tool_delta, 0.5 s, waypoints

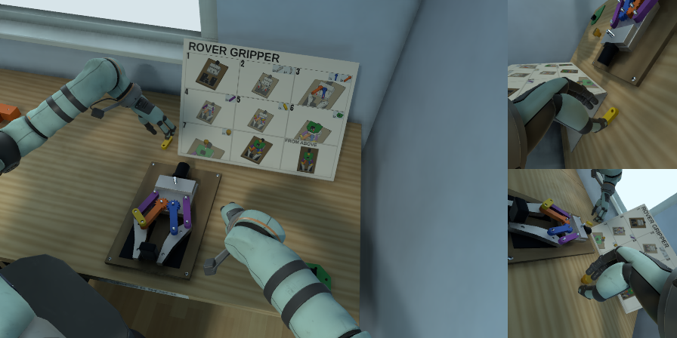R -16 679 378, 5 99 10, -33 -8 94, 21, tips 13 23 104, 17 56 105, 3 56 105. L -222 735 704, 12 98 14, -93 6 36, 28, tips 13 -19 104, 18 -60 105, 4 -60 105. Base. Camera 785, 3 78 63, 100 -4 0

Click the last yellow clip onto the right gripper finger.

R500500500500500500499t499500500i500499500m500500500 L497499539493521499501t500500500i500500500m500500500 B500500500
